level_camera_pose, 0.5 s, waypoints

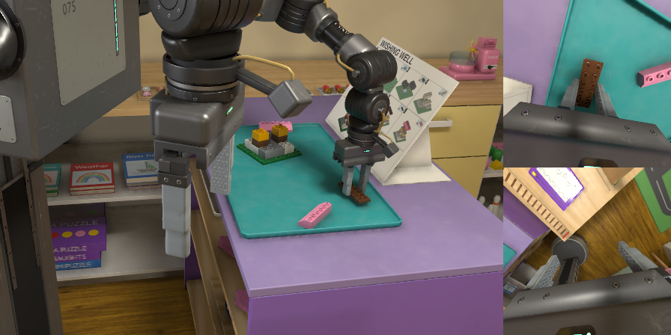R -33 287 478, 0 100 0, -26 0 -96, 110. L 274 628 1174, 0 100 0, -92 0 -39, 31. Base. Camera 1437, 2 45 89, 100 -5 0
R492572370500600500474500404110 L569657543500600500408500461031 B500500500

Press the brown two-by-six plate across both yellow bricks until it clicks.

L554645562500600500442500418023
